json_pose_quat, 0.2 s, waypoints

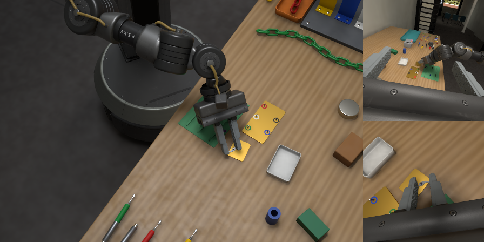R 787 -66 909, 71 -1 -71, 0 -100 1, 21. L 531 251 1187, 67 -74 -7, -74 -67 -7, 110. Camera 1213 -352 1869, -48 18 -86, 38 93 -1
{"right": {"position": [0.787, -0.066, 0.909], "rotation": [0.003, 0.924, 0.000, 0.383], "gripper": 0.021}, "left": {"position": [0.531, 0.251, 1.187], "rotation": [0.254, 0.659, -0.318, 0.633], "gripper": 0.110}}

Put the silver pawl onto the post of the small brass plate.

{"right": {"rotation": [0.004, 0.924, -0.002, 0.383], "gripper": 0.026}, "left": {"position": [0.530, 0.250, 1.187]}}
